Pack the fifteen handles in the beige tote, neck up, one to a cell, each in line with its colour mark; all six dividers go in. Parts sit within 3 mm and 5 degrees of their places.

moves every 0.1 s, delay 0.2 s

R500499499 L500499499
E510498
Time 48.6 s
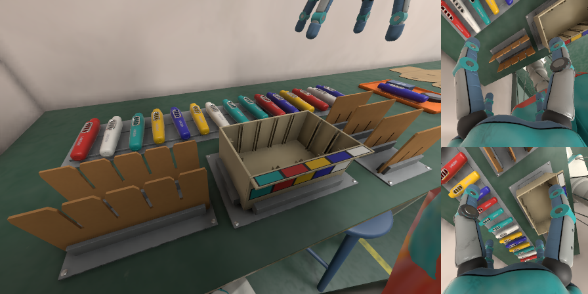C541 R548505331499600500417499444126t500427623i572500623m500572623r428500623e619462317 L477488295500600500583500555126t500573623i573500623m500427623r427500623e417449257 E466541

E536493
E568486
E595480
E606478
E596480
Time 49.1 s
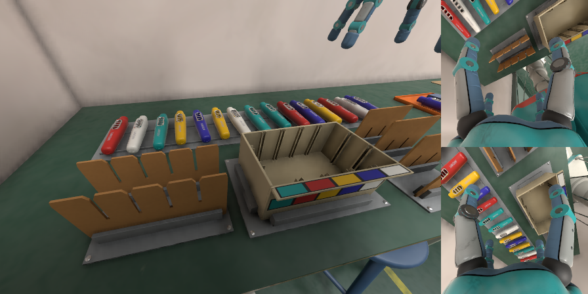C539 R565506321499600500409499460126t500427623i572500623m500572623r428500623e632463295 L488488298500600500592500540126t500573623i573500623m500427623r427500623e423450271 E476539

E567486
hold
hold
hold
hold
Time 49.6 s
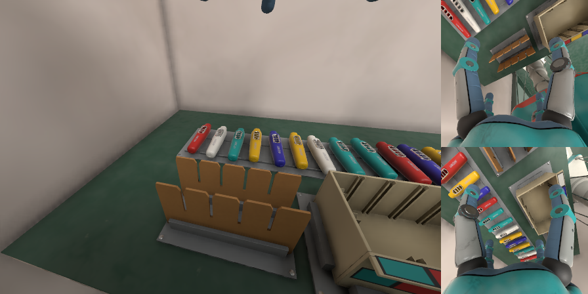C534 R596507288499600500400499499126t500427623i572500623m500572623r428500623e647465237 L516490296500600499600500501126t500573623i573500623m500427623r427500623e445452297 E500534

hold
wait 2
R500495499e500495499 L500495499e500493499
R500487499e500486498 L501487499e499481498
R500481499e500479498 L500480499e498473497
R500480499e500479499 L500480499e498473497
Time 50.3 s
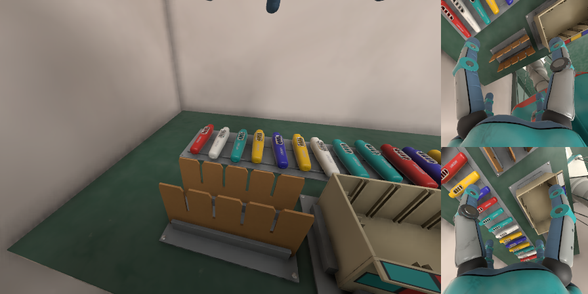C534 R596507287499600500400499500126t500427623i572500623m500572623r428500623e647464236 L517490296500600499600500500126t500573623i573500623m500427623r427500623e445450297 E500534

R500485499e500484499 L500486499e499479498
R500493500e500492500 L500493500e499487498
Le499496499
hold
hold
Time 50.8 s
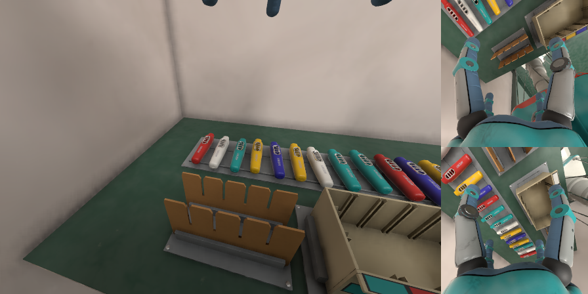C534 R596508287499600500400499500126t500427623i572500623m500572623r428500623e647464236 L517491296500600499600500500126t500573623i573500623m500427623r427500623e445447296 E500534

hold
hold
B495500504
B487500512
B479500521
B470500530
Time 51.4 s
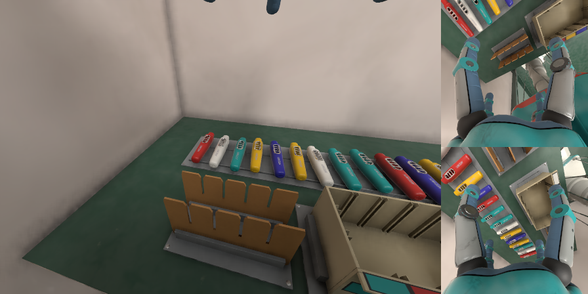C534 R596507287499600500400499500126t500427623i572500623m500572623r428500623e647463235 L517490296500600499600500500126t500573623i573500623m500427623r427500623e445447295 E500534

B461500539
R500499499 L499498498 B454500547
R500498499 B447501555
R499498499 B442501564
L500499498 B437501573
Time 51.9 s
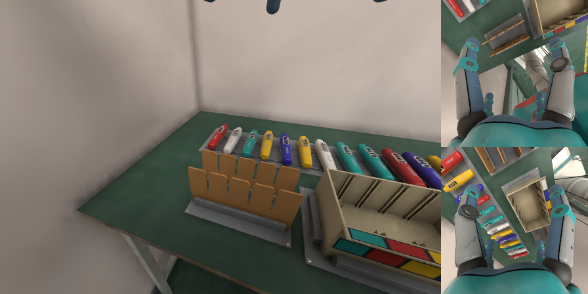C534 R596507287499600500400499500126t500427623i572500623m500572623r428500623e647464234 L516490296500600499600500500126t500573623i573500623m500427623r427500623e444447292 E500534

R500499500 B434500581
L500499500 B432500587
B431500590
R500499500 L500499500 B432500591
B434500591
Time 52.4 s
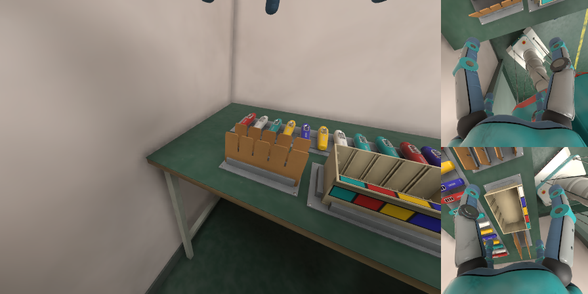C534 R596507287499600500400499500126t500427623i572500623m500572623r428500623e647464236 L516490296500600499600500500126t500573623i573500623m500427623r427500623e443447291 E500534

B436500589
B440501585
B445501580
B451502574
B458502568
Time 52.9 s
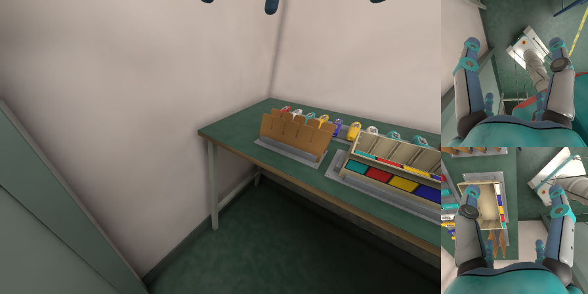C534 R596507287499600500400499500126t500427623i572500623m500572623r428500623e647464237 L516490296500600500600500500126t500573623i573500623m500427623r427500623e443447293 E500534

B466503561
B474503553
L501499501 B483504544
R500500500 B491504531
R501500500 B497505512
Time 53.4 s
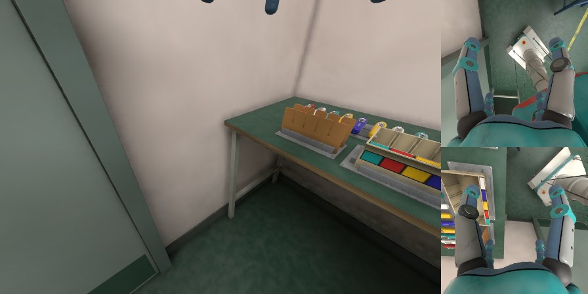C534 R596507287499600501400499500126t500427623i572500623m500572623r428500623e647464237 L516490296500600500600500500126t500573623i573500623m500427623r427500623e444447297 E500534

R502499499 L502500500 B499505492
B498506472
B499505455
R501498497 B499504447
L500499502 B500503436
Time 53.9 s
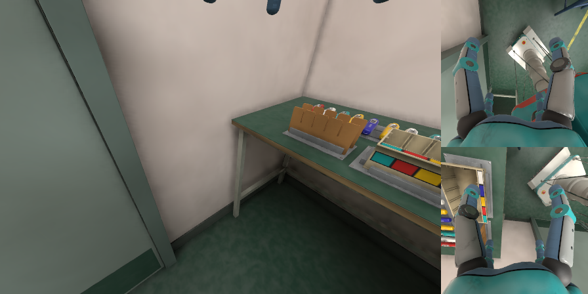C534 R596507287499600500400499500126t500427623i572500623m500572623r428500623e647463234 L517490296500600499600500500126t500573623i573500623m500427623r427500623e446447297 E500534

L501499500 B501502429
R500499498 B501499426
B501497424
B502495423
B502492425
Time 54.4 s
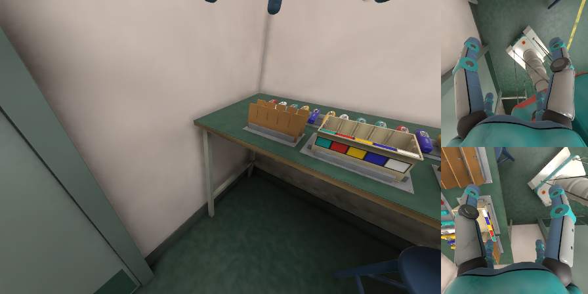C534 R597507286499600500400499500126t500427623i572500623m500572623r428500623e647463235 L517490296500600499600500500126t500573623i573500623m500427623r427500623e445447296 E500534

B503490429
B503488436
B502486446
R500499501 B501484458
B500483468
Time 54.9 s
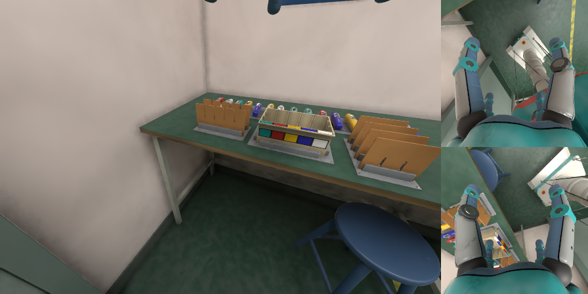C534 R597507286499600500400499500126t500427623i572500623m500572623r428500623e647463232 L517490296500600499600500500126t500573623i573500623m500427623r427500623e447447297 E500534

R500499501 B498481479
B497480487
B500480491
R500498498 L500498498 B507479491
B517479498
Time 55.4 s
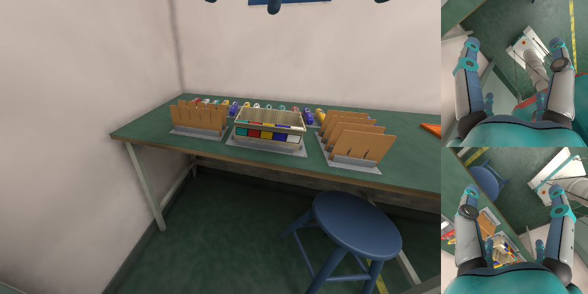C534 R597507287499600500400499500126t500427623i572500623m500572623r428500623e647463233 L517490296500600499600500500126t500573623i573500623m500427623r427500623e446447297 E500534

B527479503
R499500503 B537480502
L499499500 B546480498
B553480495
B558481493
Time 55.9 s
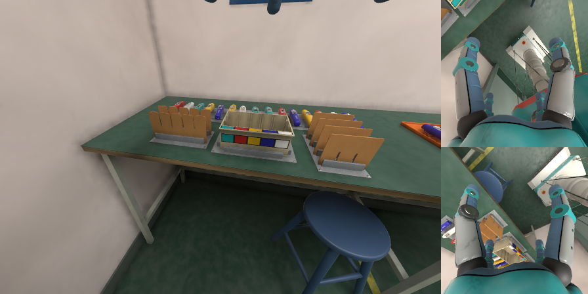C534 R597507287499600500400499500126t500427623i572500623m500572623r428500623e647463235 L517490296500600500600500500126t500573623i573500623m500427623r427500623e445447296 E500534

B561481491
B563481490
B563481492
R500499500 B560481493
B556481495
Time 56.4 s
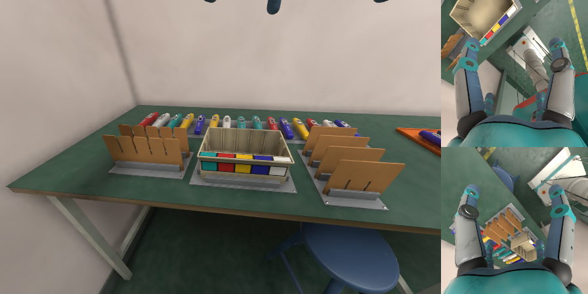C534 R597507287499600500400499500126t500427623i572500623m500572623r428500623e647463237 L517490296500600499600500500126t500573623i573500623m500427623r427500623e446447300 E500534

B551480498
B543480502
B534480506
B524480511
B514479516
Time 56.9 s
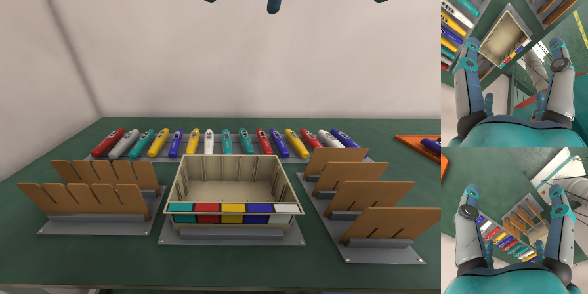C534 R596508287499600500400499500126t500427623i572500623m500572623r428500623e647463235 L517490296500600499600500500126t500573623i573500623m500427623r427500623e445447297 E500534

hold
hold
hold
hold
hold
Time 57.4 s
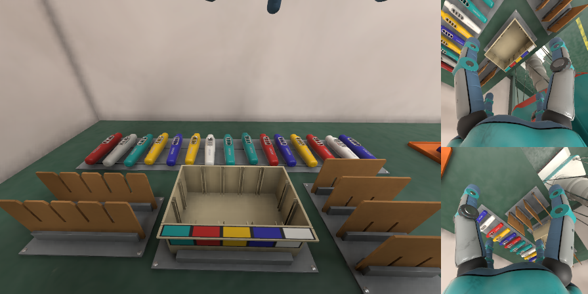C534 R596507287499600500400499500126t500427623i572500623m500572623r428500623e647463235 L517490296500600499600500500126t500573623i573500623m500427623r427500623e445447296 E500534

hold
B500500500
Le499489497
Le498476493
L500498499e498469490
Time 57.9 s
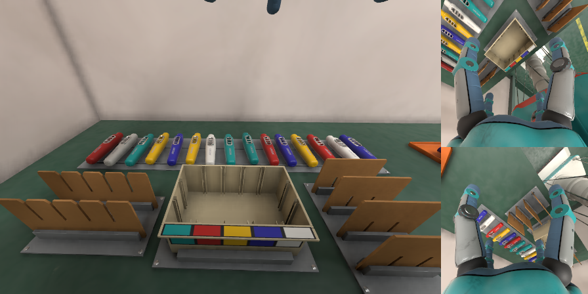C534 R596507287499600500400499500126t500427623i572500623m500572623r428500623e647463235 L517490296500600499600500500126t500573623i573500623m500427623r427500623e445445295 E500534

Le500468488
Le501469486
L500498499e503472485
Le504476486
hold
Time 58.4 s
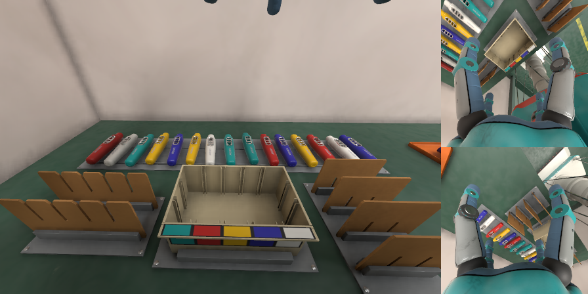C534 R596508287499600500400499500126t500427623i572500623m500572623r428500623e647463235 L517490296500600499600500500126t500573623i573500623m500427623r427500623e445429289 E500534

hold
hold
hold
hold
R498501501500501500500t500507500i494500500m500494500r506500500 L496502499500499500500t500493500i493500500m500507500r507500500
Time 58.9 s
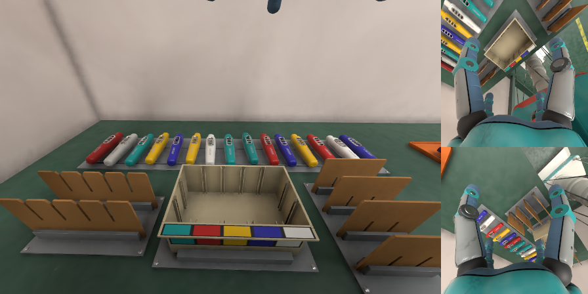C534 R596507287499600500400499500126t500427623i572500623m500572623r428500623e647463235 L517490296500600499600500500126t500573623i573500623m500427623r427500623e446425287 E500534

R496503503500503500500t500512500i488500500m500488500r512500500 L491506500500498500500t500488500i488500500m500512500r512500500
R495504504500504500500t500511500i489500500m500489500r511500500 L485509502500496500500t500489500i488500500m500512500r512500500
R494505504500504500500t500509499i490500499m500490499r510500499 L481511502500495500500t500491500i489500500m500511500r511500500
R492506506500506500500t500506500i490500500m500490500r510500500 L477514501500494500500t500494500i489500500m500511500r511500500e480499502
R491509507500507500500t500505500i489500500m500489500r511500500 L473517502500492499500t500495500i489500500m500511500r511500500
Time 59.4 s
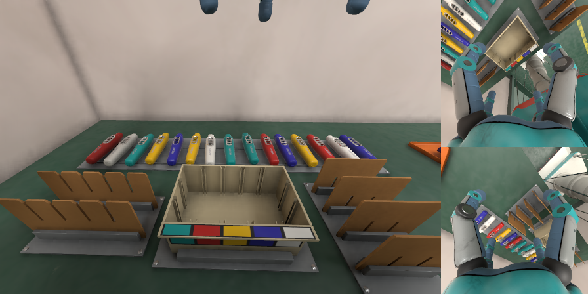C534 R595509288499600500400499503110t500438624i562500624m500562624r438500624e647466238 L513493297500600499600500503111t500562623i562500624m500438624r438500624e442426288 E500534

R489511509500508500500t500505500i488500500m500488500r512500500 L470519503500491499500t500495500i489500500m500511500r511500500
R488512510500510500500t500506500i489500500m500489500r511500500 L469520502500491500500t500494500i489500500m500511500r511500500
R487512511500511500500t500507500i489500500m500489500r511500500 L469520502500491500500t500492500i489500500m500511500r511500500
R486513511500511500500t500508500i488500500m500488500r512500500 L469520502500491500500t500492500i488500500m500512500r512500500
R485514511501511500500t500509500i488500500m500488500r512500500 L468521502499492500500t500491500i488500500m500512500r512500500
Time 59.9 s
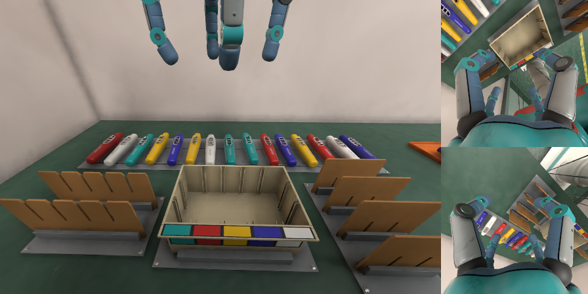C534 R589515293499600500402499520084t500448623i545500623m500545623r455500623e644476248 L496504298501600499598499520083t500552624i545500624m500455624r455500624e426428289 E500534

R485515512501511500500t500509500i488500500m500488500r512500500e491511517 L468520503499492500500t500492500i488500500m500512500r512500500
R486514512500511500500t500511500i487500500m500487500r513500500e491505517 L469520503500491500500t500489500i487500500m500513500r513500500e476505498
R486514512500511500500t500512500i489500500m500489500r511500500e490507516 L469520502500490500500t500488500i494500500m500506500r506500500e478504497
R486514511500511500500t500512500i494500500m500494500r506500500 L469520502500491500500t500487499i494500499m500506499r506500499
R486514511500511500500t500513500i496500500m500496500r504500500 L468521502500491500500t500487499i496500499m500504499r504500499
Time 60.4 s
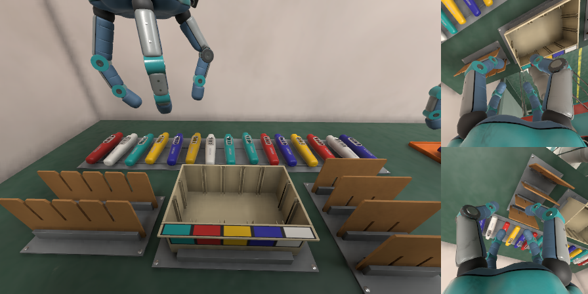C534 R582523299499600500407499538056t500460623i530500624m500530624r470500624e639481256 L481515300502600498594499534056t500540624i530500624m500470624r470500624e415430289 E500534

R486514512501511500500t500503499i494500498m500494498r506500498 L468520502500490501500t500496499i491500498m500509498r509500498
R486514512501511500500t500507497i486500495m500486495r514500495 L468520502501490501500t500498500i498500500m500502500r502500500
R487513510500511500500t500503499i497500499m500497499r503500499 L469520502501491501500t500497499i496500499m500504499r504500499
R488512510500510500500t500509498i492500497m500492497r508500497 L469520503500491501500t500490497i489500495m500511495r511500495
R489511509500509500500t500499501i507500502m500507502r493500502 L470520503500490501500t500499500i499500500m500501500r501500500
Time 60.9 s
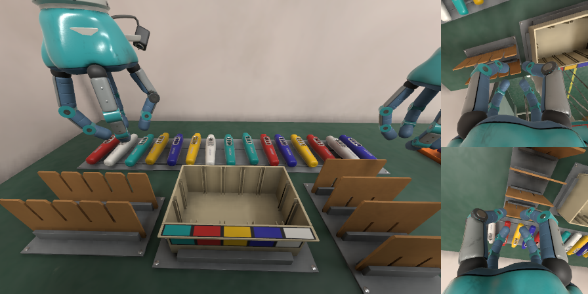C534 R574532306498600500418498557031t500474622i519500622m500519622r481500622e633489264 L464527301501600499586499551034t500526623i521500622m500479622r479500622e403435287 E500534

R490509508500508500500t500499501 L471518502501491501500t500496498i493500497m500507497r507500497e483507494
R492507506500506500500 L475515501501493500500t500503502i507500503m500493503r493500503e487505494
R494505504501505500500 L480512501500494500500
R495504503501504500500t500500501 L484509501500495500500t500502502
R496503503500503500500 L488507500500496501500
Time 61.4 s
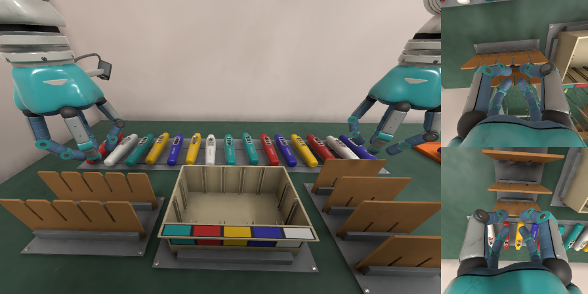C534 R568538311498600500428499570031t500477623i521500623m500521623r479500623e627494270 L447538303501600500576500565025t500522622i517500621m500483621r483500621e392441283 E500534

L494503500
R499500500
R500499499 L500498499
hold
hold
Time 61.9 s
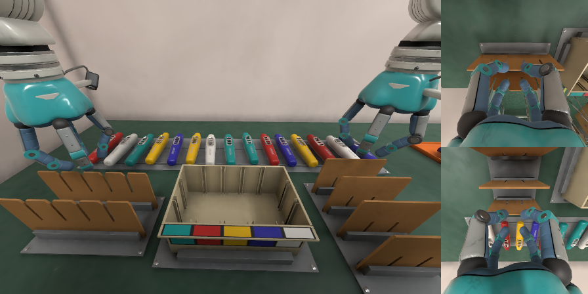C534 R567540313498600500431499572031t500477623i522500623m500522623r478500623e625495271 L443541303500600499573501569031t500523623i522500623m500478623r478500623e390442283 E500534

hold
hold
R500498498 L501498499
hold
R501498499 L500498499
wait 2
Re502493501
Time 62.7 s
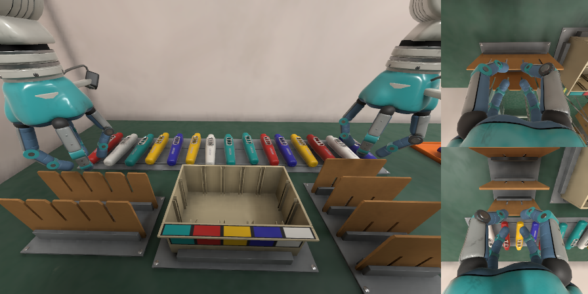C534 R567539312498600500431499572031t500477623i522500623m500522623r478500623e626495270 L443540303500600499573501569031t500523623i522500623m500478623r478500623e390442283 E500534

Re505481503
R500498500501500500500e505473505
Re504471505
Re502472505
Re501471505
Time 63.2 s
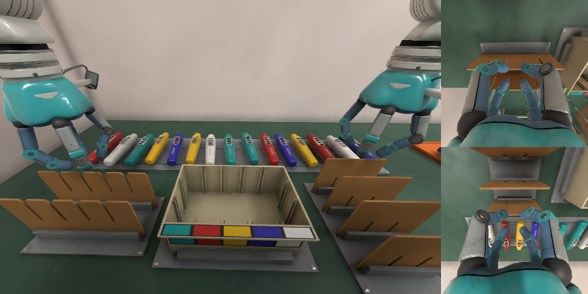C534 R567539312498600500431499572031t500477623i522500623m500522623r478500623e628485272 L443540303500600499573501569031t500523623i522500623m500478623r478500623e390442283 E500534

Re501472504
R500498500e498473505
Re498474504
Re496474505
R500498499
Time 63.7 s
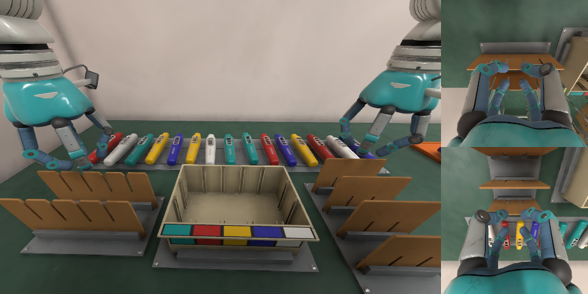C534 R567539312498600500431499572031t500477623i522500623m500522623r478500623e628473274 L443540303500600499573501569031t500523623i522500623m500478623r478500623e390442283 E500534

hold
hold
hold
hold
R500508499t500506500i496500501m500496501r504500501 L500508498500499499500t500495500i495500500m500505500r505500500
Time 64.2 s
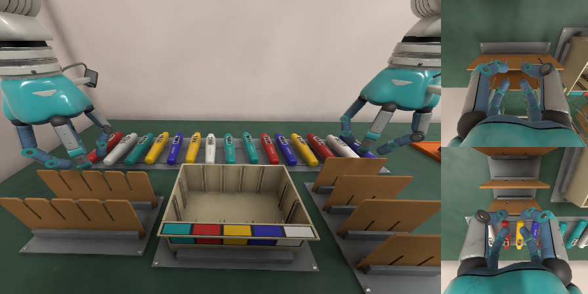C534 R567538312498600500431499573031t500477623i522500623m500522623r478500623e627465275 L443540303500600499573501569031t500523623i522500623m500478623r478500623e390441282 E500534

R499517499 L501518496
R499520500t500506500i495500500m500495500r505500500 L500522497t500495500i495500500m500505500r505500500
R500518500t500506500i494500500m500494500r506500500 L500519499501500500500t500495500i495500500m500505500r505500500
R500510499t500506500i494500500m500494500r506500500 L500511499t500495500i495500500m500505500r505500500
R500502499t500506500i494500500m500494500r506500500 Lt500495500i495500500m500505500r505500500
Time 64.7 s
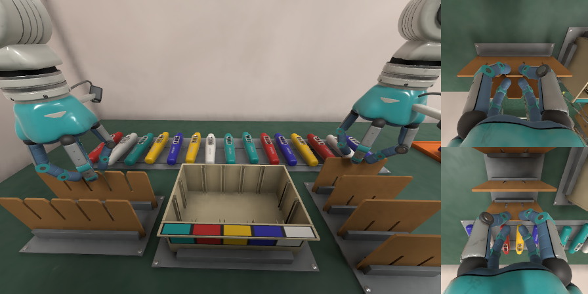C534 R567547312498600500431499573020t500484624i518500623m500518623r482500623e626470276 L443548302501600499572500569020t500517623i517500623m500483623r483500623e391447285 E500534

Rt500506499i494500499m500494499r506500499 Lt500495500i495500500m500505500r505500500
Rt500506499i494500499m500494499r506500499 Lt500495500i495500500m500505500r505500500
Rt500505500i494500500m500494500r506500500 Lt500495500i494500500m500506500r506500500
Rt500499500i495500500m500499500r501500500 Lt500495500i494500500m500506500r506500500
Rt500502499i499500499m500498499r502500499 Lt500499499i497500499m500502499r502500499
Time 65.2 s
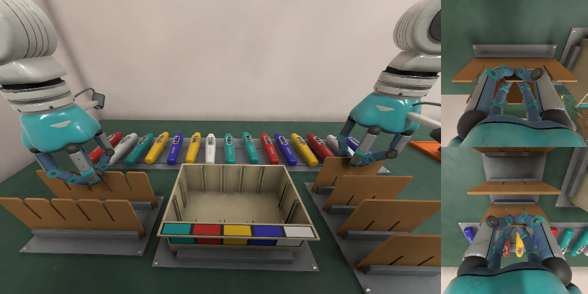C534 R567548312498600500431499573005t500492624i510500623m500511624r489500624e626471276 L443549302501600500572500569007t500510624i510500624m500489624r489500624e391447286 E500534

Rt500508495i490500494m500489493r511500493 Lt500493495i490500493m500511493r511500493
Rt500515491i482500487m500480487r520500487 L500497499t500487491i481500487m500519487r519500487
Rt500518488i477500483m500476483r525500483 L500487499t500483489i476500483m500524483r524500483
Rt500517489i478500484r523500484 L501473499i478500484e496481492
Ri479500485m500478485r522500485 L503456499e496472487
L510445499e497469485
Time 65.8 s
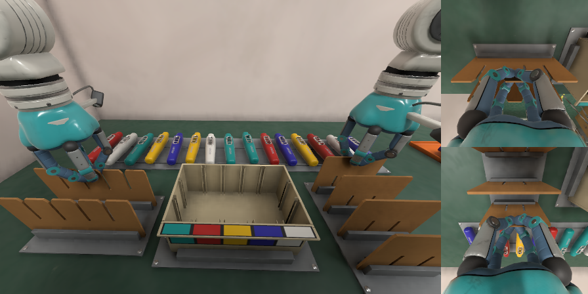C534 R567548312498600500431499573001t500493623i507500622m500508622r492500622e626470276 L443546302501600500572500569002t500507622i508500622m500492622r492500622e390444284 E500534

L529453498e515476498
L549468498e535483513
L562484499e549490522
L567494499500500499500e557499524
L568498498e559503521
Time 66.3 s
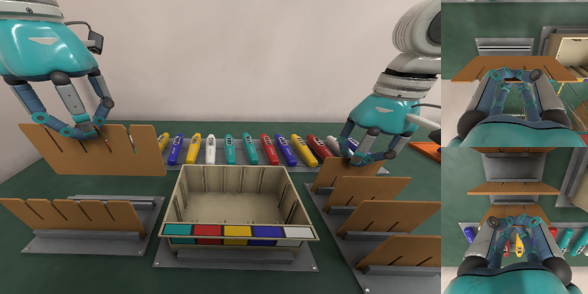C534 R567548312498600500431499573001t500493623i507500622m500508622r492500622e626471277 L455526302501600500572500569002t500507622i507500622m500492622r492500622e397433283 E500534

L567499498
L565498498
L561498498
L548499498
L532500498
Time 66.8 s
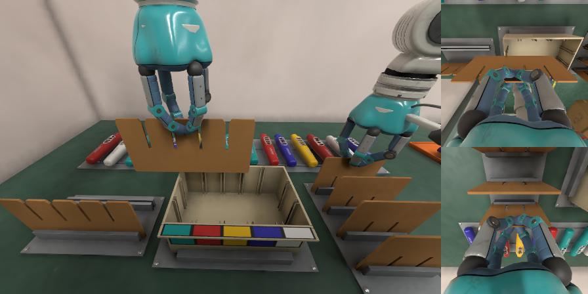C534 R567548312498600500431499573001t500493623i507500622m500508622r492500622e626471276 L494525301501600500572500569002t500507622i507500622m500492622r492500622e434436293 E500534

L516500499
hold
hold
hold
hold
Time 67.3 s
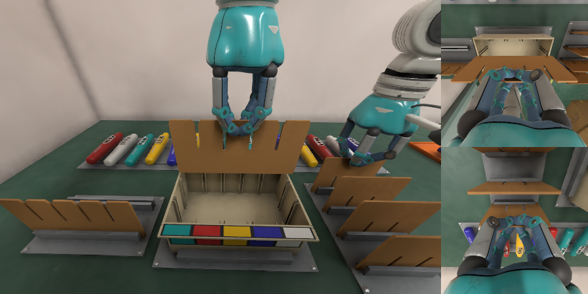C534 R567548312498600500431499573001t500493623i507500622m500508622r492500622e626471276 L507525301501600500572499569002t500507622i507500622m500492622r492500622e442438294 E500534

hold
hold
L499499499
hold
Ri479499485m500479486r522499485
Ri479499485r522499485
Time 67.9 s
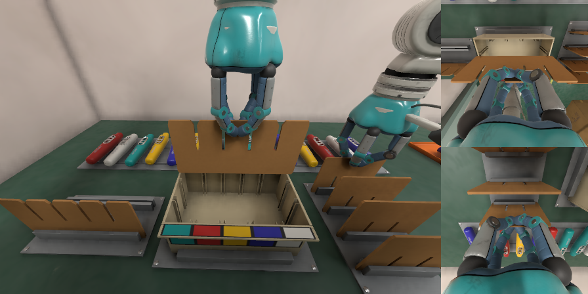C534 R567548312498600500431499573001t500493623i507500622m500508622r492500622e626471276 L506525301501600500572499569002t500507622i507500622m500492622r492500622e442438294 E500534

Ri479499485r522499485 L500499499
Ri479499485r522499485 L500504499499500500500
Ri479499485r522499485 L500509499
Ri479499485r522498485 L500511499
Ri479498485r522498485 L500511499
Ri479498485r522498485 L500511499
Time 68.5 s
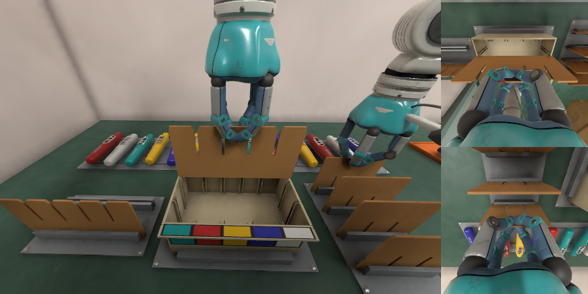C534 R567548312498600500431499573001t500493623i507500622m500508622r492500622e626471276 L506529301501600499572500569002t500507622i507500622m500492622r492500622e442441294 E500534

Ri479498485r522498485 L500515499
Ri479498485r521498485 L500527500
Ri479498485r521498485 L500537500e511522504
Ri479498485r521498485 L500535499500500500500e511521503
Ri479498485r521498486 L500527499
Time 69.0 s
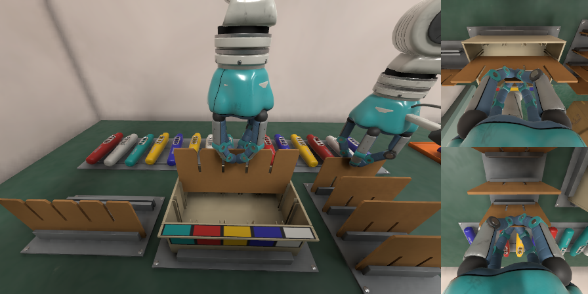C534 R567548312498600500431499573001t500493623i507500622m500508622r492500622e626471276 L506542301501600499572500569002t500507622i507500622m500492622r492500622e445448296 E500534

Ri479498485r521498486 L499514499
Ri479498485r521498486 L499503499
Ri479498485r521498486 L500499499
Ri479498485r521498486
Ri479498485r521498486 Li478501485r522501484
Ri479498485r521498486
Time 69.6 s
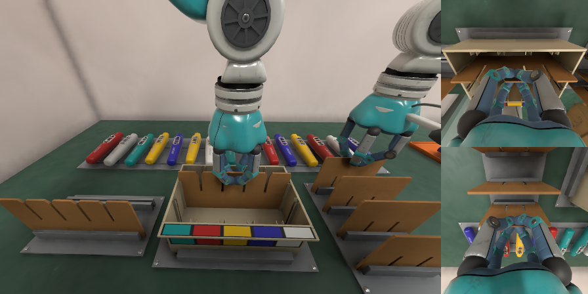C534 R567548312498600500431499573001t500493623i507500622m500508622r492500622e626471276 L506549301501600499572500569002t500507622i507500622m500492622r492500622e447453297 E500534

Ri479498485r521498486 Lt500492495i488501493m500512493r512501493
Ri479498485r521498486 L500500499t500499500i499500500m500501500r501500500
Ri479498485r521498486 Lt500502500i501500500m500499500r499500500
Ri479498485r521498486 Lt500503500i502500500m500497500r497500500
Ri479498485r521498486 L499493499t500503499i503500499m500497499r497500499
Ri479498485r521498486 L498481499499500500500t500508500i508500500m500492500r492500500
Rt500517489i479498485r521497486 L484475497498501500500t500513500i514500500m500486500r486500500
Ri479497485r521497486 L460480492496502500500t500510500i512500500m500489500r489500500
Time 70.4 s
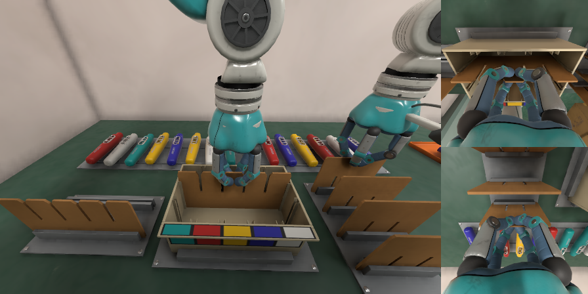C534 R567548312498600500431499573001t500493623i507500622m500508622r492500622e626471276 L506547301501600499572500569009t500511622i511500623m500489623r489500623e446451297 E500534

Ri479497485r521497486 L442489488494502499500t500506500i507500500m500493500r493500500
Ri479497485r521497486 L434496486494502499500
Ri479497485r521497486 L433499485496501500500t500500501e443489491
Ri479497485r521497486 L433499484500500501500e446486485
Ri479497485r521497486 L434499485503499501500e448486480
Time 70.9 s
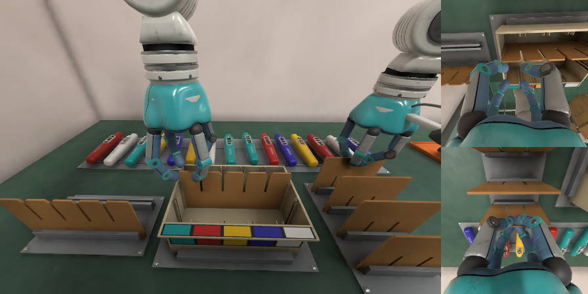C534 R567548312498600500431499573001t500493622i507500622m500508622r492500622e626471276 L480541295502600490574505567032t500523623i522500623m500477623r477500623e418443295 E500534

Ri479497485r521497486 L435500485506498501500
Ri479497485m500479487r521497486 L444500487506498502500
Ri479497485r521497486 L459499489504498502500
Ri479497485r521497486 L475499494503499501500
Ri479497485m500479486r521497486 L489499497
